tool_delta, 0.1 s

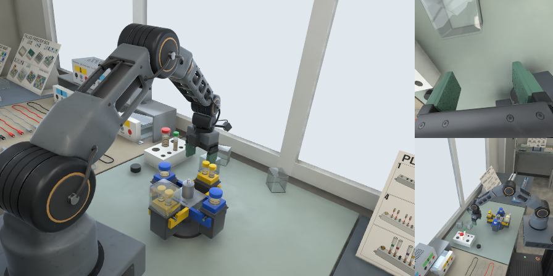R 22 489 873, -1 100 0, 74 1 -68, 80. Base. Camera 591, 4 43 90, 100 -9 0

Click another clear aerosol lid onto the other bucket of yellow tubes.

R500500500 B505500500
